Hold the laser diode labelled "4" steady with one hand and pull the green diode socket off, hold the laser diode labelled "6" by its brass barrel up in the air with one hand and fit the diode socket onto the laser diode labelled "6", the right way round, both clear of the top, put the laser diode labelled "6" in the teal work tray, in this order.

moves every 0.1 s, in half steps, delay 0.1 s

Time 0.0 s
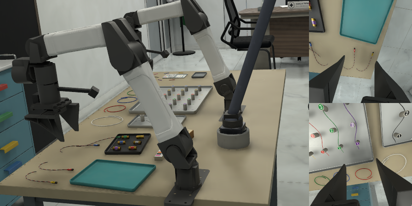C517 R482607681500600500465500406075 L431606541500600500465500406075

hold
R497498484493498504500 L511506522500498500500
R493496458480494510500 L531516556500494500500
R488492438468490515500 L545524581500492500500
R484490431464488516500 L546528591500490500500
R484490431462488518500 L547530595500490500500
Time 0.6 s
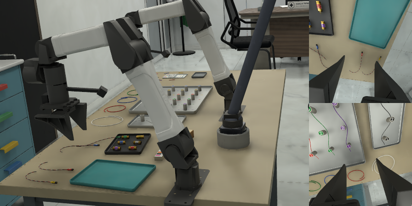C517 R481606673494599486470484406075 L436609552500600501469501405075

R486492430462488518500 L549530598499490501468
R486492430462488518500 L552530598499492501500
R484492428464488516460 L552532598500492500462
R486492427464488516460 L551534597499490499500
R486492427462488518460 L551534597499490499500
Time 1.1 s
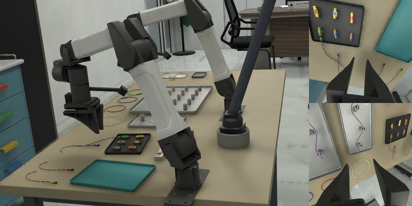C517 R478604656485588456482454413050 L447616574500600500475500403030

R486492430462488518479 L551532597500490500500
R484490431462488518500 L552530598500490500500
R484490431462488518500 L552530598500490500500
R486490433462488518500 L551530597500490500500
R488490433462488518500 L541526576
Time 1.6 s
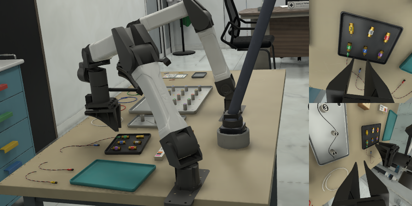C517 R474602640479568430498428431017 L459623597500600500483500401030

R490488434465488518500 L520514541
R493492447472490514500
hold
R498498489494498502500
L500502500
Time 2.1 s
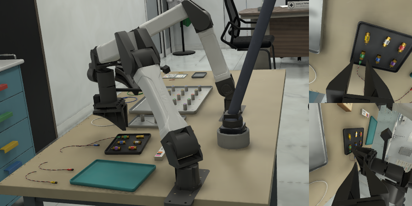C517 R473600629479550416510415448017 L463626605500600501485501401030

R500498500
L502514496497502500500
L505532490496508498500
L503534489496508498500
hold
hold
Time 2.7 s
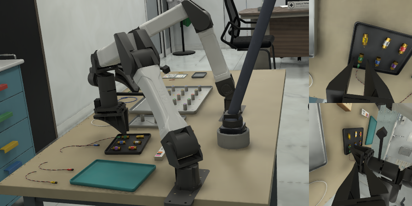C517 R473600629479549416510415448017 L464630604501600499482499402030

hold
L500516500501502501500
L500526500501504501470
L500520500
L500508500501502501500
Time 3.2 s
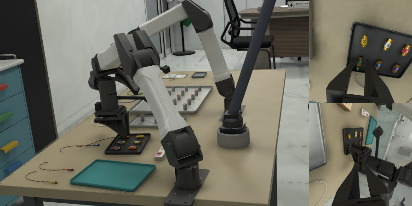C517 R473600629479549416510415448017 L464633603501600499480499402024

hold
L500504500500500503500
L500504500503500516500
L500504500505500530500
L500502500508500539500
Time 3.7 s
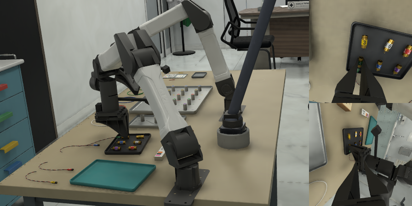C517 R473600629479549416510415448017 L464633603497600500480500402011

L500502500508500539500
L500504500505500527500
hold
hold
hold
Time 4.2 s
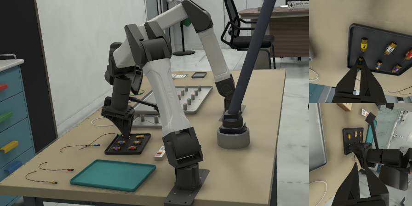C517 R473600629479549416510415448017 L464633603473596505479500402011

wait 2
L501482501
R499500493499500501500 L501458499501500501500
R492502464494492505500 L509440486505508506500
R486506433490486509500 L521434473509516510500
R484508410487480512500 L530436465513522512500
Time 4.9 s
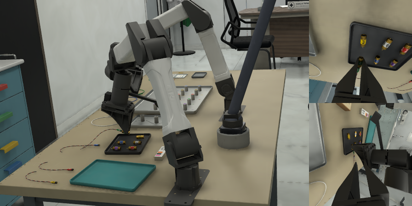C517 R472600627480548415512415449017 L465627603472596507478500402011

R483508403487480512500 L533436462515524514500
R482508401487480512500 L531434462515524514500
R484508404489480512500 L526436463513524515500
R490508434493486507500 L518458476509516510500
L508482488
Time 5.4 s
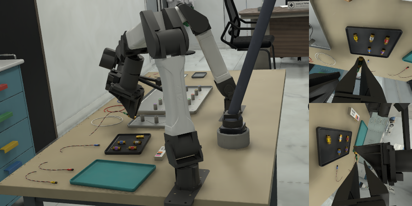C517 R468602605490538408528412461017 L472611594465591523460508409011

R499500493499498501500
hold
L500498500
hold
hold
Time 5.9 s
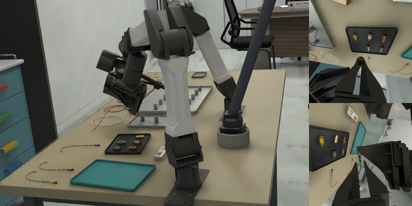C517 R468603601492537407530412463017 L473609593464590526457509410011

hold
hold
hold
R492506488495500494500
R489510478491500490500
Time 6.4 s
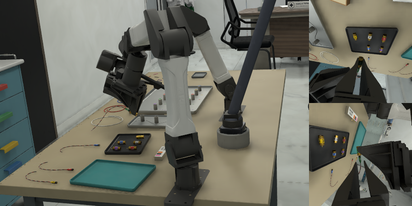C517 R468603601492536407530412463017 L473609593464590526457509410011

R488510481492500491500
hold
hold
hold
R499502493
R499504487
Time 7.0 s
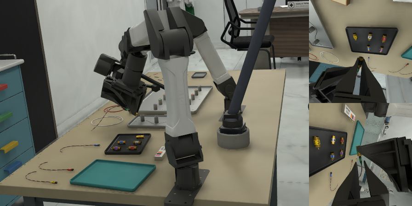C517 R466604598493533406526409467017 L473609593464590526457509410011

R498506483
R498508483
R499506487
hold
hold
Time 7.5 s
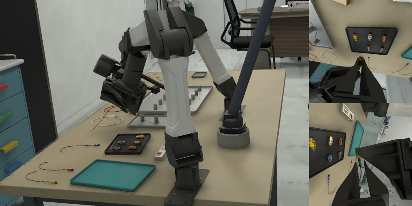C517 R466605595494533406526409467017 L473609593464590526457509410011

R499502499500500500483
hold
hold
hold
hold
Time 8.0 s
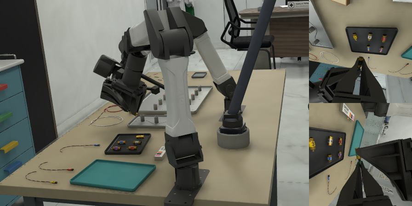C517 R466606595494533406526409467005 L473609593464590526457509410011

hold
hold
hold
hold
hold
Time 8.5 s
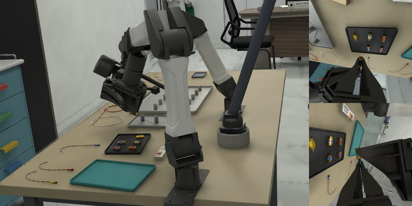C517 R466606595494533406526409467005 L473609593464590526457509410011

hold
hold
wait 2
R491496505500502503500 L503500497499502499500
R483492507501502507500 L507504493497502497500
R477488507501504510500 L512506489496502496500
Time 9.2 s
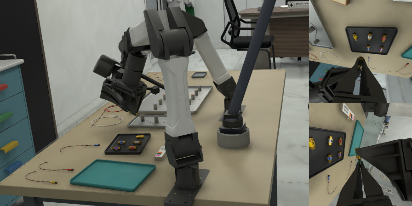C517 R466605595493533406526410467005 L473609593464590526457509410011

R470486511499504514500 L516510485492502494500
R467484514499504517500 L522514480489504491500
R465484512500504518500 L527514476488504487500
R477490507501504513500 L516508485
L509504495
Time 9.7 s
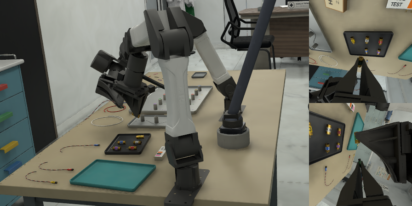C517 R460603598488532406533412466005 L475611591468592523456507411011

hold
hold
hold
R514500519502496514500
R527498540503492527500
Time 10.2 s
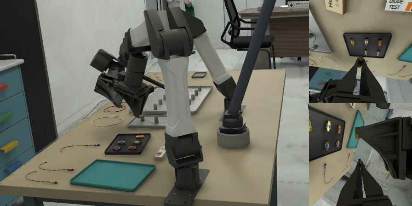C517 R460602598487532406534413466005 L476611590468592522456506411011

R537498550504488534500
R538498552502486536500 L501504501499500499500
R539498553502486536500 L494514508495496491500
R538496552502488536500 L485524519492490485500
R541496552504488534500 L476534530489486478500
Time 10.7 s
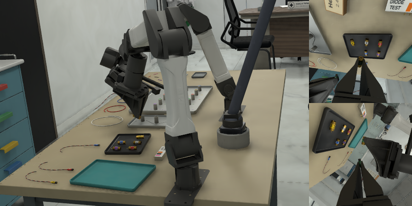C517 R468602610488531406560427468005 L475612591471593520457506410011

R542496554504488534500 L470540535486482475500
R543498555501486534500 L467544538483480472500
R543498555501486534500 L468546536483480472500
R544496552502488536500 L467548535485480471500
R540494548501490534500 L468548534485480471500
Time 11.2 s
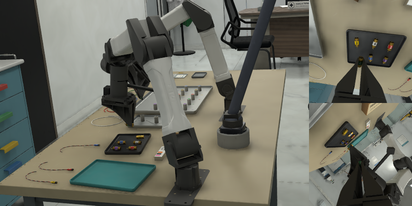C517 R478603623489530405580447474005 L468622599489599506471502404011

R526494533500492524500 L477548523488486481500
L488546511494492490500
L494530502
R500500500
L501504501
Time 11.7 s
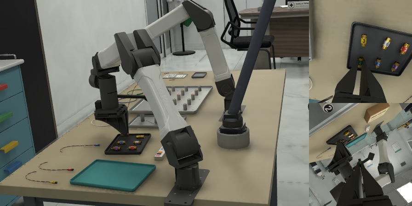C517 R482602628489529405588458477005 L464631603500600499479499402011

hold
L500504500
L500510500
L503516500500500500511
L503514500
L500508500
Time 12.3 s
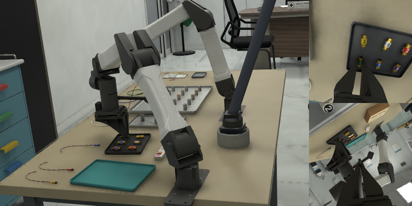C517 R482602628489529405588458477005 L464632603500600499479499402022

hold
hold
hold
hold
L500484500
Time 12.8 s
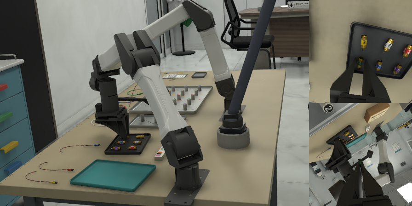C517 R482602628489529405588458477005 L464633603500600499479499402022

L503468497500500500504
L515462481500506500500
L528470462500512500506
L536478447500516500500
L540484440500516500500
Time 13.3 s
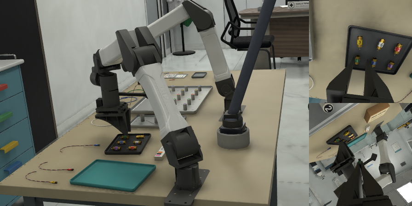C517 R482602628489529405588458477005 L466628600500600499476499403030

L537498443
L534510451
L522512470
L509506486
hold
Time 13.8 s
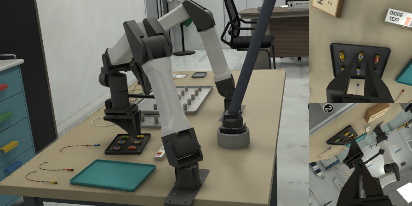C517 R482602628489529405588458477005 L474627589500600499469499405030

hold
hold
hold
hold
L500512500500502500500
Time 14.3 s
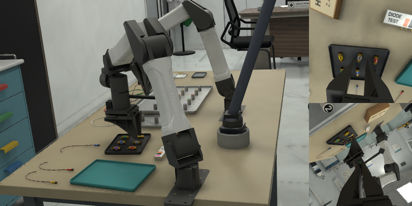C517 R482602628489529405588458477005 L474628588500600499469499405030

L500526500500504497500
L500532500
L501528501
L499518501499500499500
hold
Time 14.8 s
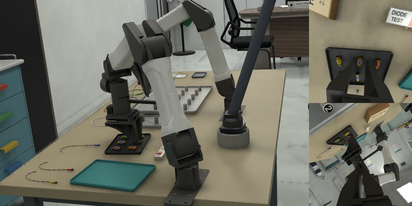C517 R482602628489529405588458477005 L475633588501600499468499405030

hold
L500502500500500500470
hold
hold
hold
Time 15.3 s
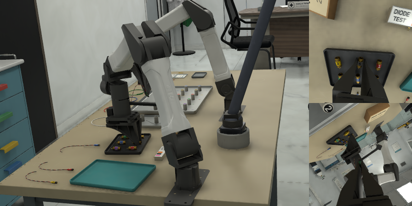C517 R482602628489529405588458477005 L474634588501600498468499405011

L500500500
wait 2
L500478500
L500458500501502501500
L500458497504514502500
L500472494507528502500
L501484492508538503500
